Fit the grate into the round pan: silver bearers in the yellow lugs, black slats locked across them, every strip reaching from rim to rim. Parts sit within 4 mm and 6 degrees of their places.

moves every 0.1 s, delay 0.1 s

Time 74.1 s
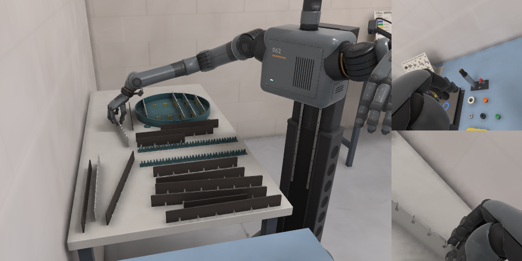C526 R407670625499600501410500456005t517536624i524558625m506558625r487540566e515602642 L592570408500600500568500573096t517513622i529394623m506393625r482393621e684539469

Rt501512496i499493497m500495497r500500499
Rt503522491i499488495m500491495r500500497
Rt504529486i499485494m500488493
Rr500500497
Ri499484493r500500497
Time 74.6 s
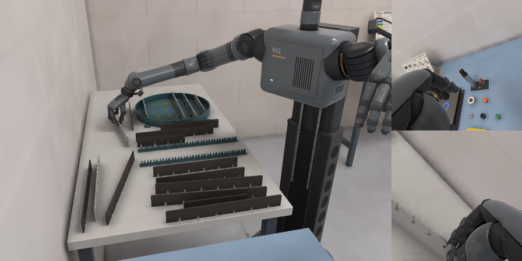C526 R407670625499600501410500456000t517540624i524555625m506554624r487540565e515602642 L592570408500600500568500573096t517513622i529394623m506393625r482393621e684539470

Rm500487493r500500497
Rr500500497
hold
Rr500501497
hold
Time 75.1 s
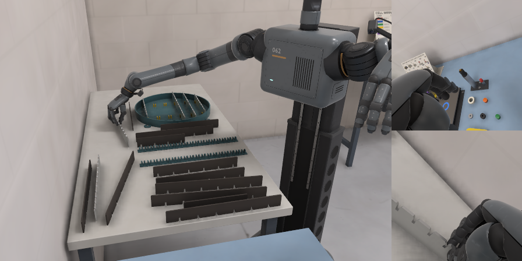C526 R407670625499600500410500456000t517540623i524555625m506554624r487541559e515602642 L592570408500600500568500573096t517513622i529394623m506393625r482393621e684539470

R500498500
R500495500r500501499
R500488501500499501500
R500479501499499503500
R501473500499499503500
